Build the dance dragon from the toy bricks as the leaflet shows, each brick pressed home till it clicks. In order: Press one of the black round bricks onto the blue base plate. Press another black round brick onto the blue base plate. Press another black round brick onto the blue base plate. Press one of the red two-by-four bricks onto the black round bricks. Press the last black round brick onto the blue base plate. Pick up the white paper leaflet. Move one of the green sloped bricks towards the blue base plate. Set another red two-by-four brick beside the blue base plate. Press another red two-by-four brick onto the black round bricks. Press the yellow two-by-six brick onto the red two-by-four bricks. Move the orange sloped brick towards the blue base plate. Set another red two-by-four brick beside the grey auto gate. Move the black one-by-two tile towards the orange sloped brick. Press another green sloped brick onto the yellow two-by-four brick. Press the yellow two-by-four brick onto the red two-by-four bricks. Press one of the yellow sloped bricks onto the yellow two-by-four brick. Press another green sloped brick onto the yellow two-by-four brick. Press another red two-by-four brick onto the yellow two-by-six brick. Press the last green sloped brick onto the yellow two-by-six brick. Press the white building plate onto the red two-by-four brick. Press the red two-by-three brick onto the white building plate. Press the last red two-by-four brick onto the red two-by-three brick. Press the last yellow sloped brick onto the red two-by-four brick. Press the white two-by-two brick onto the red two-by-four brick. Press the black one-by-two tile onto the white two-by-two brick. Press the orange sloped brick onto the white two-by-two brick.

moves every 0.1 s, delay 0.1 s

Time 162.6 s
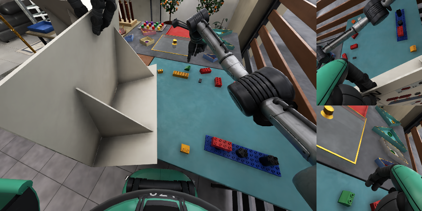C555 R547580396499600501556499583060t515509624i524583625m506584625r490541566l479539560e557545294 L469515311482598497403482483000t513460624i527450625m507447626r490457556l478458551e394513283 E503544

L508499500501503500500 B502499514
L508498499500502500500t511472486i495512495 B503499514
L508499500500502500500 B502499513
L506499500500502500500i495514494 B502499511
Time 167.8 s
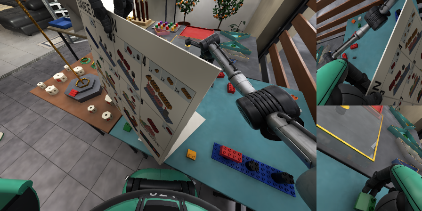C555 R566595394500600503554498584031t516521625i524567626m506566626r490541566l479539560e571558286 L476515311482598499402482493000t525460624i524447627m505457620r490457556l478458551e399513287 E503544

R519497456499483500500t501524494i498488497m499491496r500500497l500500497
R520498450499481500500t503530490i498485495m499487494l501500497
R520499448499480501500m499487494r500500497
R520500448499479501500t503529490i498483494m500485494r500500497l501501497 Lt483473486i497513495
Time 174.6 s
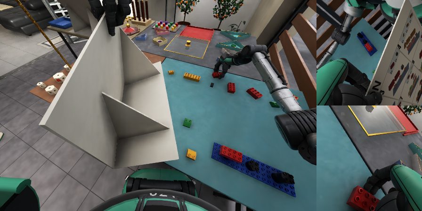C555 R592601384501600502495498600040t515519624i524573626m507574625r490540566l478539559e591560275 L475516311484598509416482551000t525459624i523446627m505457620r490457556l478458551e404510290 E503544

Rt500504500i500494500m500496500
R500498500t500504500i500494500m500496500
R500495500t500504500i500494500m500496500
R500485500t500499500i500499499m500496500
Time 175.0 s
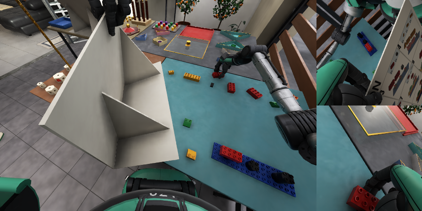C555 R592601384501600502495498600030t515523624i524567626m507568625r490540566l478539559e591560275 L475516311484598509416482551000t525459624i523446627m505457620r490457556l478458551e404510290 E503544

R499477497501499500500m500495500
R493479486501492500500t501506499i499495499m500499500
R488489473500485500500t501520496i498490498m499495498r500500498l501501498
R485495466499481500500t502530491i498485496m499490495r500500497
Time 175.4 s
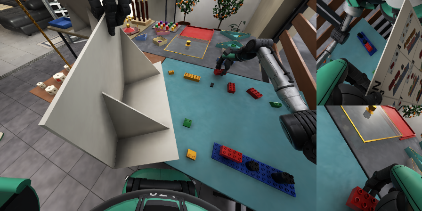C555 R590594380501600503488497599029t515522624i524565625m507566625r490540566l478539559e596561271 L475516311484598509416482551000t525459624i523446627m505457620r490457556l478458551e404510290 E503544

R484498463499479500500t503531489i498483494m499487494r500500497l501500497
R483500460499476501500r500500497l500500498e520504474
R481500457499474501500t504530490r500500497l500500498
R480500454499473500500i497483494r500500497l501501498
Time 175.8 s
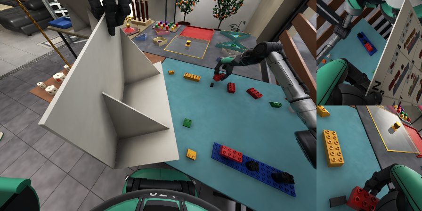C555 R583593365501600503458498591026t514525624i524565625m506566625r490540562l479539556e604563260 L475516311484598509416482551000t525459624i523446627m505457620r490457556l478458551e404510290 E503544

R478501451499472500500r500500497l501501498
R478501450499470501500
R477502448498469501500r500501497l500500498
R477501447499469501500
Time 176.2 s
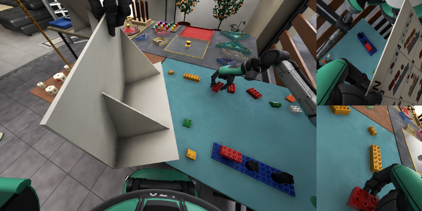C555 R574594346502600503425499567026t514524624i524565625m506566625r490540559l479540554e610564249 L475516312484598509416482551000t525459624i523446627m505457620r490457556l478458551e404510290 E503544

R476501446499468501500l500500498
R476501446498468500500
R477501446498468500500i497482494r500501499l500501499
R476503446499468500500
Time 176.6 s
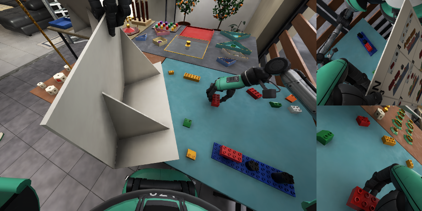C555 R563595324502600503404501528026t514524624i524565625m506566625r490541557l479540552e614562241 L475516312484598509416482551000t525459624i523446627m505457620r490457556l478458551e404510290 E503544

R476505447499468501500
R477508449498470501500r499502499
R480512453498472500500
R485516464499479500500
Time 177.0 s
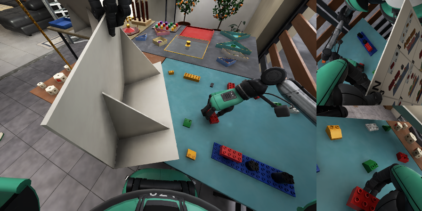C555 R554598303501600503401502484026t514524624i523565626m506566625r490543556l478541551e615562236 L475516312484598509416482551000t525459624i523446627m505457620r490457556l478458551e404510290 E503544

R490517477499487500500
R495511489499494501500
hold
R500503499
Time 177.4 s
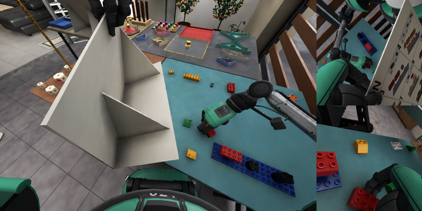C555 R550603295501600502405502468026t514524624i523564625m506565624r490543556l478541551e615563235 L475516312484598509416482551000t525459624i523446627m505457620r490457556l478458551e404510290 E503544

hold
Rt503524493i499487496m500491497
R500502500t501508498i500496499m500497499
R500501499t500499500i500501500m500501500
Rt500499500
R501500500t500499500i499502500m500502500
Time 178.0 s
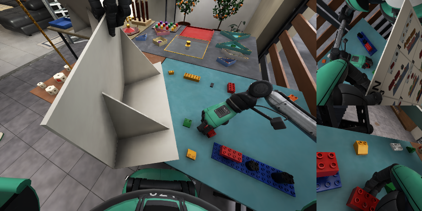C555 R550603294501600502405501468029t514522624i524565626m506566624r490543556l478541551e615563235 L475516311484598509416482551000t525459624i523446627m505457620r490457556l478458551e404510290 E503544

R501498500t500499500i500502500m500503500
R500496500t500496500i500507500m500506500r500499501l500499501
R501485502t501492500i500512500m500511501r500499502l501498503
R505476507500502500500t501488500i500515500m500515501r500498506l501498505
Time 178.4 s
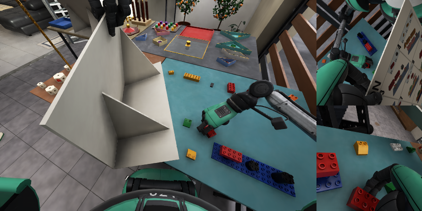C555 R550602294501600502405501468037t514519624i523571626m506571625r490542556l478541552e615562235 L475516311484598509416482551000t525459624i523446627m505457620r490457556l478458551e404510290 E503544

R518478522500507499500t501492500m500510501r500499504
R530486538500512499500m500505500r500499507
R536492546500515500500l500500502
R536495547500515500500r500499503
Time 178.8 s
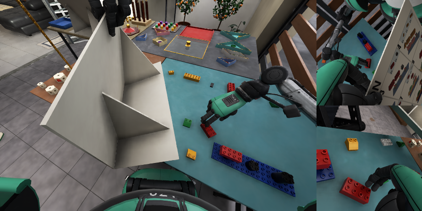C555 R559594305501600502402502479059t515510624i523583626m506583626r490540564l479539556e615561240 L475516311484598509416482551000t525459624i523446627m505457620r490457556l478458551e404510290 E503544

R536496546500514500500r500500501l500500502
R536496546500514500500r500500501
R536496546501515500500l501500502
R536497546501515499500
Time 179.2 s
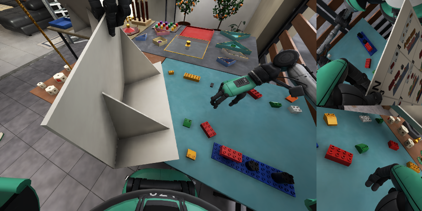C555 R574592324500600501400500500059t515509624i523583626m506583625r490540566l478539558e611561249 L475516311484598509416482551000t525459624i523446627m505457620r490457556l478458551e404510290 E503544

R536498546501515499500
R536498546501514499500
R535500544501514499500
R533501542501513499500
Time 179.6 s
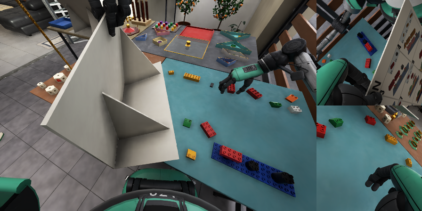C555 R589591343500600501402500521059t515509624i523583626m506583625r490540566l479539560e606558262 L475516311484598509416482551000t525459624i523446627m505457620r490457556l478458551e404510290 E503544

R526505533501510499500
R517507523501507499500
R509506511
hold
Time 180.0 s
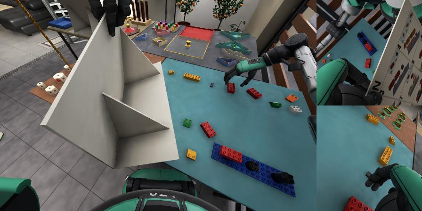C555 R599593355499600501406499534059t515509624i523583626m506583625r490540566l479539560e600553271 L475516311484598509416482551000t525459624i523446627m505457620r490457556l478458551e404510290 E503544

R500500500500501499500
R500499500500501499500
hold
hold
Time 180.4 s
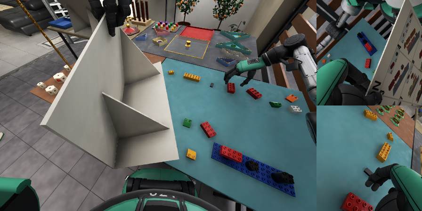C555 R600593356501600501406500535059t515509624i523583626m506583625r490540566l479539560e601553271 L475516311484598509416482551000t525459624i523446627m505457620r490457556l478458551e404510290 E503544

hold
R501507500t500505500i500495500m500495500
R501514501501500500500
R501519501t500505500m500495500
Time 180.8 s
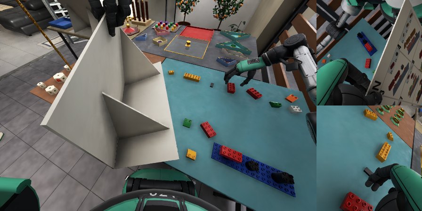C555 R600595356501600501406500535054t515512624i523581626m506581625r490540566l479539560e600553272 L475516311484598509416482551000t525459624i523446627m505457620r490457556l478458551e404510290 E503544

R501518501t500504500i500495500m500495500
R500514500t500504500i500495500m500495500
R500509499t500504500i500495500m500495500
R500504499t500504500i500494500m500495500
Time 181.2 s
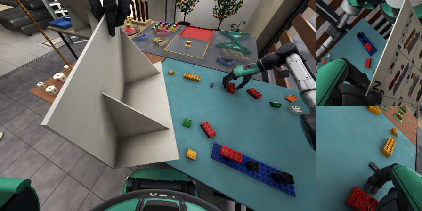C555 R600602356501600502406500535043t515517624i523575626m506575625r490540566l479539560e599555272 L475516311484598509416482551000t525459624i523446627m505457620r490457556l478458551e404510290 E503544

R500501500t500504500i500494500m500495500
Rt500504500i500494500m500495500
Rt500505500i500494500m500495500
R501499500t500505500i500494500m500495500
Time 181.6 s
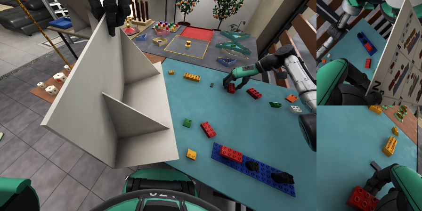C555 R600602356501600502406500535032t515522625i523568626m506568625r490540566l479539560e599555272 L475516311484598509416482551000t525459624i523446627m505457620r490457556l478458551e404510290 E503544

R501495499t500502500i500494500m500495500
R500485499500499500500t500507499i500496499m500497499
R500476495500498500500t501519495i499492497m500493496r500500497l500500498
R504477480500492500500t503530490i498488495m500489494
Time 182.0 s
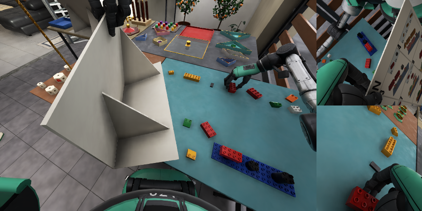C555 R600598356501600502406500534028t515522625i524565626m506565626r490540566l479539560e600554271 L475516311484598509416482551000t525459624i523446627m505457620r490457556l478458551e404510290 E503544

R509485463500486500500t503531489i498486495m499487494r500500497l501500497e522502474
R511491453500482501500t503530490i498484495m499485495r500500497l501501497
R511494449499480501500m499485494r500500497
R511495449499480501500r500500497l500500498
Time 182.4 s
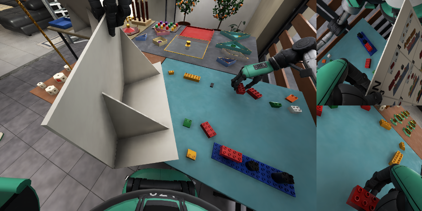C555 R603593341501600503401501514026t515525624i524565625m506566625r490540562l479540556e609555259 L475516312484598509416482551000t525459624i523446627m505457620r490457556l478458551e404510290 E503544

R510496450499480501500r500500497l500500498
R508496450499480500500e520492466
R505496450499480500500r500501497l500501498e522483464
R502496451499480501500e520478465
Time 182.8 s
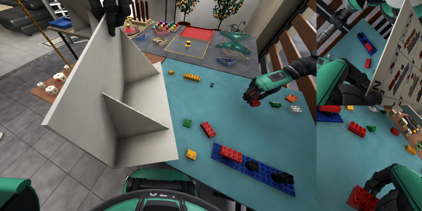C555 R607591321502600503401502486026t515524624i524565626m506565625r490540559l479540553e618552244 L475516311484598509416482551000t525459624i523446627m505457620r490457556l478458551e404510290 E503544

R498496452499480501500
R493496453499481501500r500501499l500501499
R489496454499481501500
R485495455499481501500
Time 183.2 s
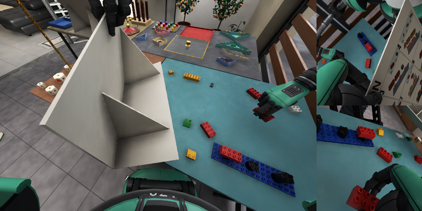C555 R605590301501600503409502459026t515524624i524565626m506565625r490541557l478541552e624540230 L475516311484598509416482551000t525459624i523446627m505457620r490457556l478458551e404510290 E503544

R481495456499480501500r499501499
R477495456499480501500e500436486
R474496457499480501500e496446488
R472496458500481501500e493459490
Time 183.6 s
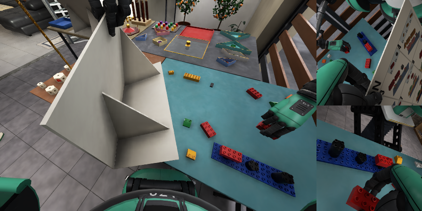C555 R596588283502600502424503435026t515524624i524565626m506565625r490542556l478541551e625515223 L475516312484598509416482551000t525459624i523446627m505457620r490457556l478458551e404510290 E503544

R470497458500481501500
R471498459499481501500
R473500463499483501500
R479504471499486501500
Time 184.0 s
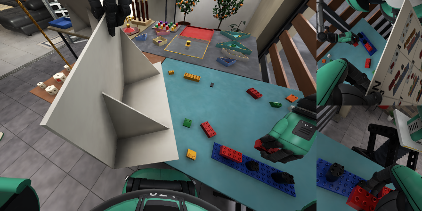C555 R584587267501600502445503417026t515524624i524565626m506565625r490542556l478541551e622504219 L475516311484598509416482551000t525459624i523446627m505457620r490457556l478458551e404510290 E503544

R485506479500490501500
R492505489500495500500
hold
R499500499
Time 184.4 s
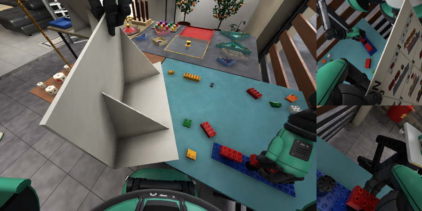C555 R578590259501600502455503411026t515524624i524565626m506565625r490542556l478541551e622503219 L475516311484598509416482551000t525459624i523446627m505457620r490457556l478458551e404510290 E503544

hold
R500500500
R500506500
R499512501
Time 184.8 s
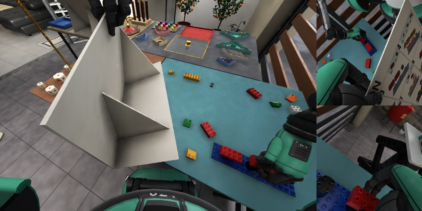C555 R578590259501600502455502411026t515524624i524565626m506565625r490542556l478541551e622504219 L475516311484598509416482551000t525459624i523446627m505457620r490457556l478458551e404510290 E503544

R499513501t504530489r500501499
R500512501
R501509499
R500507499
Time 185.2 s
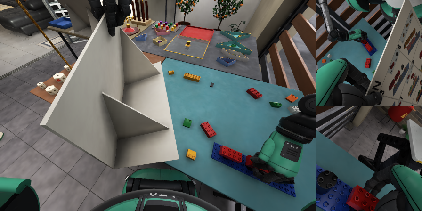C555 R578595260501600502455502411026t516525624i524565626m506565625r490543556l478542551e623508221 L475516311484598509416482551000t525459624i523446627m505457620r490457556l478458551e404510290 E503544

R500506499
R500507500
hold
hold
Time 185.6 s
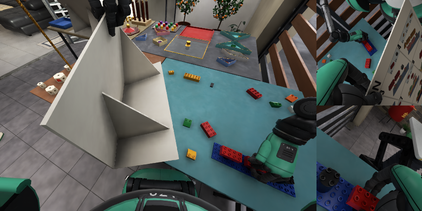C555 R578597260501600502455502411026t516524624i524565626m506565625r490543556l478542551e624509222 L475516311484598509416482551000t525459624i523446627m505457620r490457556l478458551e404510290 E503544

R501503499
R501504499
hold
R501505499
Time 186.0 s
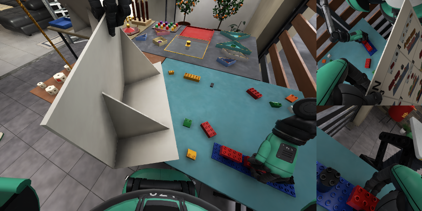C555 R579597260501600502455502411026t516524624i524565625m506565625r490543556l478542551e624509221 L475516311484598509416482551000t525459624i523446627m505457620r490457556l478458551e405510290 E503544

Rm499487495
hold
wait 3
R500504500t501516496i499492498m500493498
R500503500t501500500i500499500m500499500
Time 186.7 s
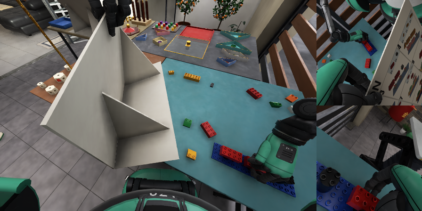C555 R579597260501600502455502411026t516524624i524565625m506565625r490543556l478542551e624509221 L475516311484598509416482551000t525459624i523446627m505457620r490457556l478458551e405510290 E503544

R500502500t500499500i500501500m500501500
R500499500t500499500i500502500m500502500
R500487500t500499500i500502500m500502500
R499473502500501500500t500498500i500503500m500502500
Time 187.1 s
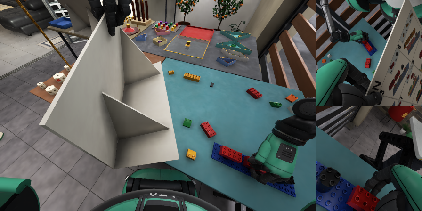C555 R578595259501600502455502411031t516521624i524567626m506567625r490543556l478542551e623508221 L475516311484598509416482551000t525459624i523446627m505457620r490457556l478458551e404510290 E503544

R497469513500509500500t500493500i500509500m500508500r500498504l500499502
R493474526500519500500t500489500i500514500m500514500r500499504l501498505
R491484536500527501500t500490500i500513500m500514500r500498507l500499504
R491493540500530501500
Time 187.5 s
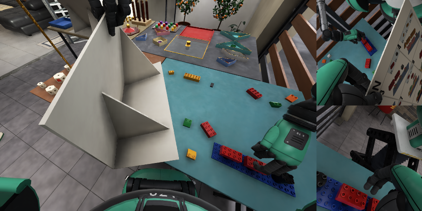C555 R576585269501600502436502423054t515512624i524581626m506580625r490541561l478540555e623509220 L475516311484598509416482551000t525459624i523446627m505457620r490457556l478458551e404510290 E503544

R490499540500530500500r500501503l500500502
R490500539500529500500r500500502
R490501537500528500500r500500502
R491501535500527500500l501500502
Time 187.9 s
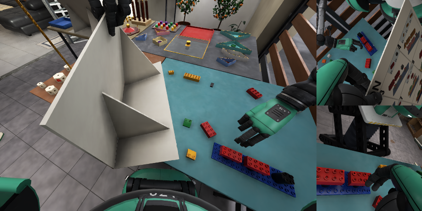C555 R572584285501600501410501456060t515509624i524583626m506584625r490541564l478540557e625522224 L475516311484598509416482551000t525459624i523446627m505457620r490457556l478458551e404510290 E503544

R491502535501527500500r500500502
R491502536501527500500
R490502538501528500500l500499501
R489502540501529500500
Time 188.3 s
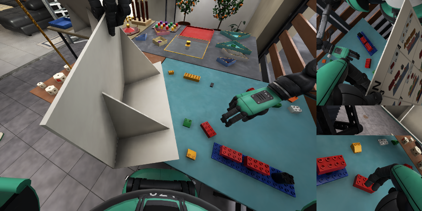C555 R569585299501600501400501493060t515509624i524583626m506584625r490541566l479540559e625536228 L475516311484598509416482551000t525459624i523446627m505457620r490457556l478458551e404510290 E503544

R489502541501530500500
R489502542501531500500
R489502542501532500500
R489502542501532500500
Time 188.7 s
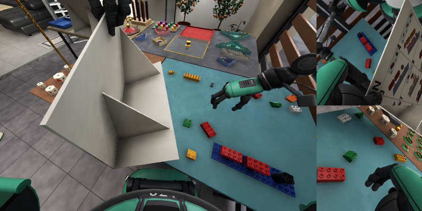C555 R565586316500600500407500536060t515509624i524583626m506584625r490541566l478539559e622547235 L475516311484598509416482551000t525459624i523446627m505457620r490457556l478458551e404510290 E503544

R489502542501532500500
R489502542501531500500
R489502542501531500500
R489502542501531499500
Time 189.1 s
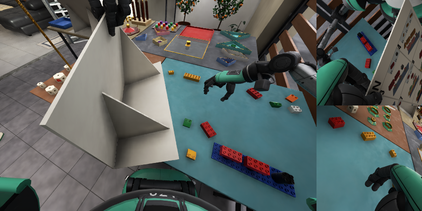C555 R561586334499600500431499573060t515509624i524583626m506584625r490541566l478539559e616555244 L475516311484598509416482551000t525459624i523446627m505457620r490457556l478458551e404510290 E503544

R489502541502531499500
R489501540502531499500
R489501539501530500500
R489502538501529500500
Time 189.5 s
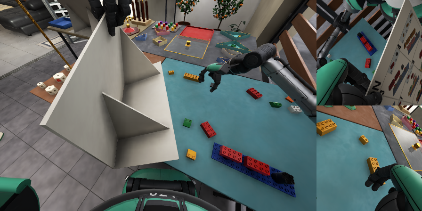C555 R556587350499600501468499595060t515509624i524583626m506584625r490541566l478539559e607561257 L475516311484598509416482551000t525459624i523446627m505457620r490457556l478458551e404510290 E503544

R490503537501528499500
R490503536501527499500
R491503535501526499500
R491503533501526499500
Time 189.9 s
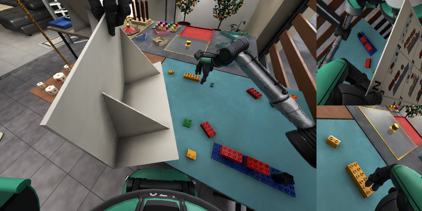C555 R553589367498600501511499599060t515509624i524583626m506584625r490541566l478539559e594564270 L475516311484598509416482551000t525459624i523446627m505457620r490457556l478458551e404510290 E503544

R491504531501524499500
R492505529501522499500
R494507524501518499500
R495508517501514499500
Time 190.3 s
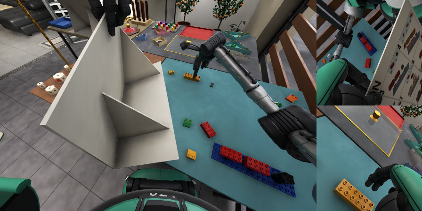C555 R550591377499600501536499593060t516509624i524583626m506584625r490541566l478539559e581563280 L475516311484598509416482551000t525459624i523446627m505457620r490457556l478458551e404510290 E503544

R497505509
hold
hold
hold
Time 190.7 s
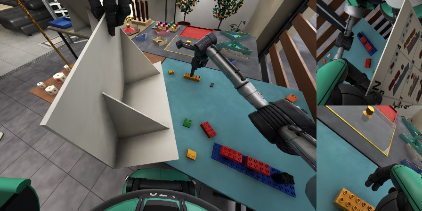C555 R549592380499600502542499591060t516509624i524583626m506584625r490541566l478539559e578562282 L475516311484598509416482551000t525459624i523446627m505457620r490457556l478458551e404510290 E503544

R500500500500501500500
Re505492502
Re511485504
Re513482504
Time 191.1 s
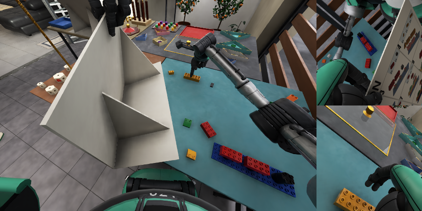C555 R549592380499600502543499590060t516509624i524583626m506584625r490541566l478539559e580559282 L475516311484598509416482551000t525459624i523446627m505457620r490457556l478458551e404510290 E503544

Re511482503
R501499500
hold
hold
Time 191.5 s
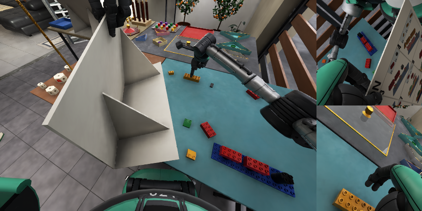C555 R549593380499600502543499590060t516509624i524583626m506584625r490541566l478539559e583555283 L475516312484598509416482551000t525459624i523446627m505457620r490457556l478458551e404511290 E503544

hold
Re503496501
Re506489503
Re508483503
